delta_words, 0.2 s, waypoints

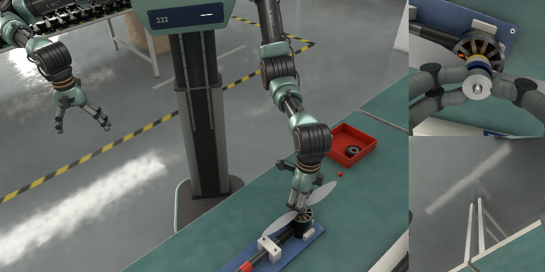R -431 574 782, 0 100 0, 100 0 4, 126, tips 0 -75 146, 12 74 147, -12 74 147. L 201 736 567, 0 100 0, 61 -1 79, 17, tips 0 19 129, 12 -15 130, -12 -14 130. Base. Camera 868, -6 64 77, 100 10 0

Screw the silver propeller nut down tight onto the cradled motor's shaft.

R right 0 tipaway 0 L down 1 cw 29 close 15t500492496i500508496m500507496 B500500500
